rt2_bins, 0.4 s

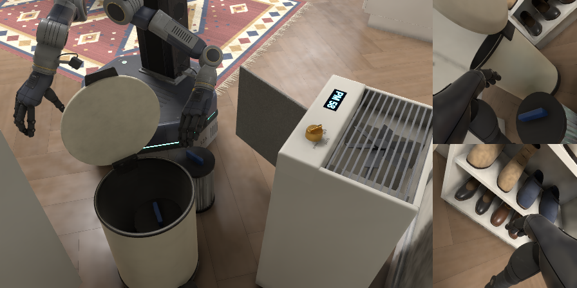R 427 10 393, 0 0 -100, 100 0 0, 96, tips 15 -12 123, 21 106 124, 4 106 125, -13 107 122, -28 104 102. L 174 335 301, 22 22 -95, -97 -9 -24, 96, tips 15 24 116, 21 -118 117, 4 -119 118, -12 -118 115, -28 -115 94. Camera 851 824 1076, -61 -37 -70, -53 85 1

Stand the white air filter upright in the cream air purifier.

0 128 128 128 128 128 128 0 128 128 128 128 128 128 128 128 128 128 128 128 128 128 128 111 122 114 128 126 125 0 128 128 128 128 128 128 128 128 128 128 128 128 128 128 128
